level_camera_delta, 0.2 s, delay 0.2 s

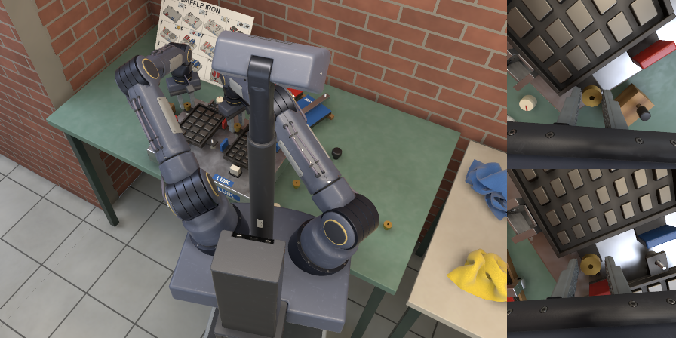R -74 1157 1095, 0 100 0, -74 0 -67, 35. L -255 1156 1201, 0 100 1, -95 0 -33, 28. Base. Camera 2096, -1 79 61, 100 1 0

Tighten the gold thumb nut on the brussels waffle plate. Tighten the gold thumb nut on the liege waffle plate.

R502501500500500500500 L501500500500500500508 B500500500
